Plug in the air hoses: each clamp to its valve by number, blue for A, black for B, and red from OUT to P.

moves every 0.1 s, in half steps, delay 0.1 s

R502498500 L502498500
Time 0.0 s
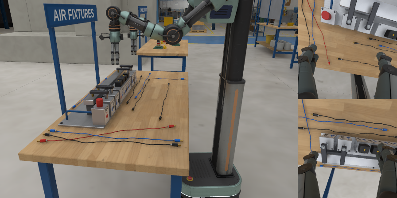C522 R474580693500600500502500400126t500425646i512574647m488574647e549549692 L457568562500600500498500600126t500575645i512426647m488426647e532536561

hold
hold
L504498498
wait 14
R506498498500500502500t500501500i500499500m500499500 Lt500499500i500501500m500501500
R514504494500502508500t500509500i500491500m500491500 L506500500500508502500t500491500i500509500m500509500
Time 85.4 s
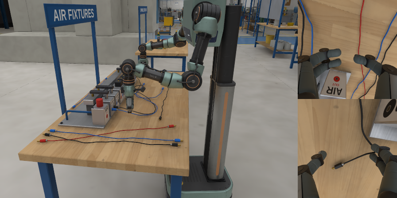C522 R490641745500600500400500491099t500444646i512560646m488559646e565563724 L475629528500600500504500400023t500521629i512480630m488480631e552589527

R505504520500454500500i500496501m500496501
R501504520500452500500i500494501m500494501
R497504520500454500500m500494501
R495502518500454500500
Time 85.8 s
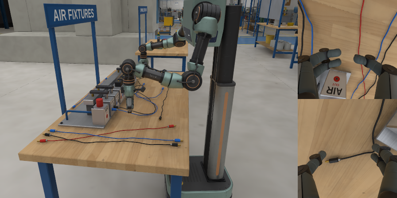C522 R491642749500600500408500460099t500443646i512559646m488560646e564563724 L475629528500600500504500400023t500521629i512480630m488480631e552589527

R495502514500462500500
R496500510502472500500m500499500
R500500506502484500500
R500498502500492500500
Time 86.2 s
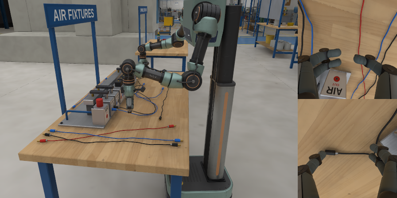C522 R489644752500600500423500436097t500443646i512557647m488557647e560564723 L475629528500600500504500400023t500521629i512480630m488480631e552589527

R502498498500498500500
hold
hold
hold
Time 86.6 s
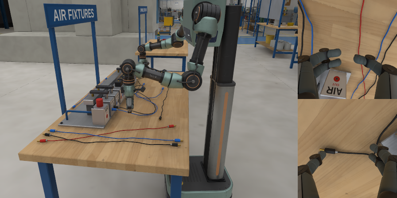C522 R489644753500600500425500434097t500443646i512557647m488556646e560564723 L475629528500600500504500400023t500521629i512480630m488480631e552589527

R504488498500504500500t500503500i500497500m500496500
R508478496500508500500t500511500i500489500m500488500
R512466490500512502500t500511500i500488500m500488499
R517460479500518502500t500509500i500488497m500488495
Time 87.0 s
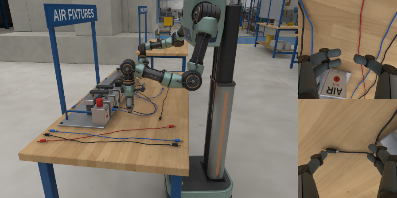C522 R490641752500600500423500437085t500449646i512551647m488550646e561563724 L475629528500600500504500400023t500521629i512480630m488480631e552589527

R521462469500526500500t500505498i500488490m500487488
R522470457500532500500t500504497i500487485m500487485
R524480445500536500500t500505495i500489487m500489489
R524486437498538500500t500507491i500490492m500490494
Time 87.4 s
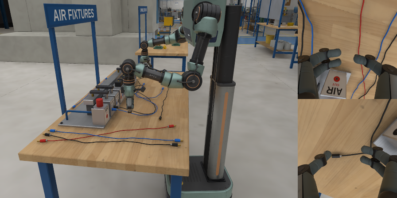C522 R494635745500600501412500452060t500456644i512534636m488533634e569556730 L475629528500600500504500400023t500521629i512480630m488480631e552589527

R517490427498542500500t500512486i500490497m500490498
R511494418498546500500t500511489i500494499m500494499
R499498406500550500500t500508493i500495500m500495500
R486502398500552500500t500505498i500495500m500496500
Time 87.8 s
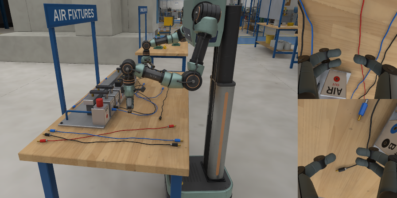C522 R497633730500600500402500481038t500469630i512525631m488523630e574554731 L475629528500600500504500400023t500521629i512480630m488480631e552589527

R476502397500552500500t500505500
R475500407500548500500t500505500
R480500431500536500500i500500499m500501500
R488500454500524500500t500507497i500496498m500496498
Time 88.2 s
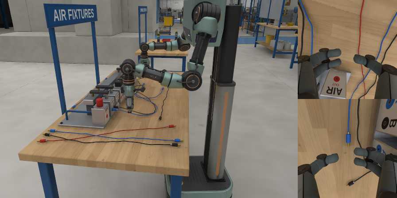C522 R492634710500600500401500516028t500475629i512520631m488520630e572570718 L475629528500600500504500400023t500521629i512480630m488480631e552589527

R495500476500512500500t500503500i500499500m500499500
Rt500505498i500495499m500495498
R502498500t500510496i500491497m500491497 L502498500
Rt500500501i500502501m500502501
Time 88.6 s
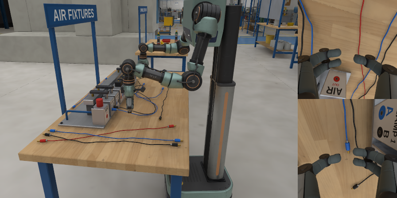C522 R491634706500600501403500524021t500480628i512517630m488517629e570576712 L475629528500600500504500400023t500521629i512480630m488480631e552589527

Rm500504502
hold
R502502500i500503501
R502512500500496500500
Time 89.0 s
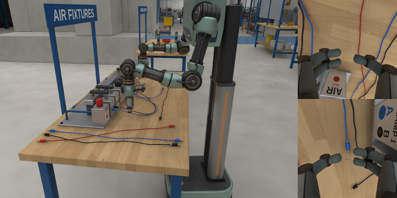C522 R491634706500600500403500524023t500480629i512520631m488519630e570575712 L475629528500600500504500400023t500521629i512480630m488480631e552589527

R502528498498492500500
R500544496498490502500
R500552496500490502500
R500554498500490500500
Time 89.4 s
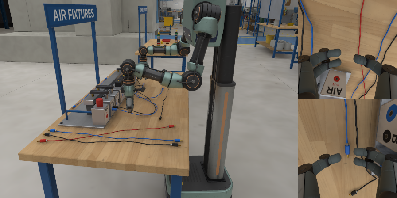C522 R490641706500600500402500519023t500479629i512520631m488520631e570578709 L475629528500600500504500400023t500521629i512480630m488480631e552589527

R500546498500492500500
R502536500
R502524498
R502514500
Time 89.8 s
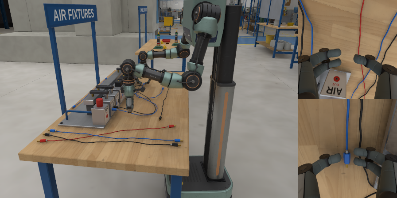C522 R490651705500600499401500514023t500479629i512520631m488520631e569581704 L474629528500600500504500400023t500521629i512480630m488480631e552589527

R502506500
hold
hold
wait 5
Rt500506500i500495500m500495500
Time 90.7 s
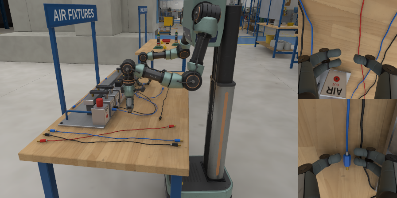C522 R490652705500600500401500514024t500479629i512520631m488520631e569582703 L475629528500600500504500400023t500521629i512480630m488480631e552589527

hold
Rt500506500i500495500m500495500
Ri500495500m500495500
Rt500502500i500495500m500495500
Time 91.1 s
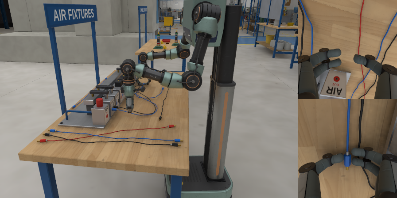C522 R490652705500600500401500514013t500485629i512516631m488515631e569582703 L475629528500600500504500400023t500521629i512480630m488480631e552589527

Rt500502500i500495500m500495500
Rt500498500i500495500m500500499
R504500500t500499499i500499499m500499499
Rt500503498i500497498m500496498
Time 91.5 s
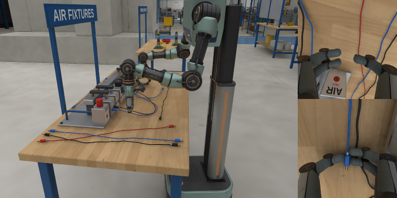C522 R490652705500600500401500514010t500485630i512511631m488513631e569582703 L475629528500600500504500400023t500521629i512480630m488480631e552589527

hold
hold
hold
R502492500
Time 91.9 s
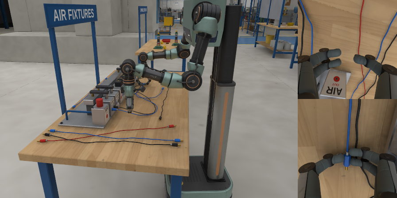C522 R490652705500600500401500514009t500486629i512511630m488512630e569582703 L475629528500600500504500400023t500521629i512480630m488480631e552589527

R502484500
R500468496
R500454494t500503498i500498499m500497499
R500442490500498500500t500504498
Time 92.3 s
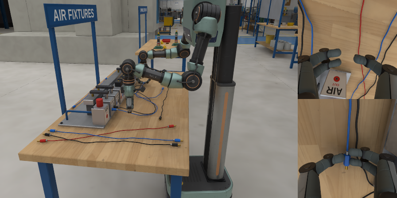C522 R490648705500600500401500514007t500486629i512510630m488511630e570581704 L475629528500600500504500400023t500521629i512480630m488480631e552589527

R499438482500494500500i500497499m500496499
R499448470498486500500t500505498m500496498
R499460458496474502500t500506497i500496498m500495497
R498474444494460502500i500495498m500494497
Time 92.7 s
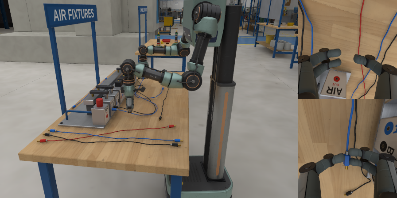C522 R490637700500600499400500507007t500487629i512510630m488511630e570579707 L475629528500600500504500400023t500521629i512480630m488480631e552589527

R496486436492452502500t500507496
R494490432492448504500m500493497
R490490434492448504500
R488490432492446506500t500509495i500494497m500492496
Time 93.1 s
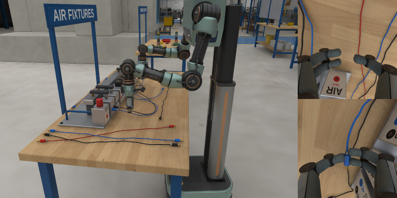C522 R489634687498600493404497473006t500487629i512510630m488511631e569583700 L475629528500600500504500400023t500521629i512480630m488480631e552589527

R486492432492446506500
R484492435492446506500t500510494i500493496m500491495
R484492437492446508500
R484492437492446510500
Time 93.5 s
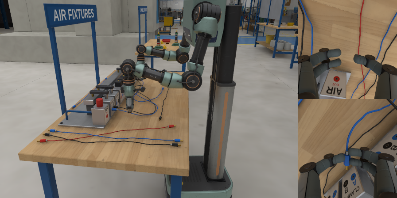C522 R485632673498599487422490439006t500487629i512509630m488511631e565588688 L475629528500600500504500400023t500521629i512480630m488480631e552589527

R486492436494448510500t500511494i500492496m500490495
R486492434494448510500
R484492435492448510500t500512492i500491495m500489494
R484492439492450512500
